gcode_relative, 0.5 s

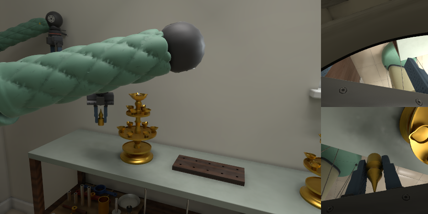R 581 12 193, 0 0 -100, 88 -48 0, 26. L 562 521 431, 0 0 -100, 0 -100 0, 110. Base. Camera 150 -852 500, 65 72 -24, 75 -66 6

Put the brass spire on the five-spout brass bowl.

T1 G91 G1 X54.9 Y-18.2 Z120.6 A0.1 B0.1 C8.9 S0.6
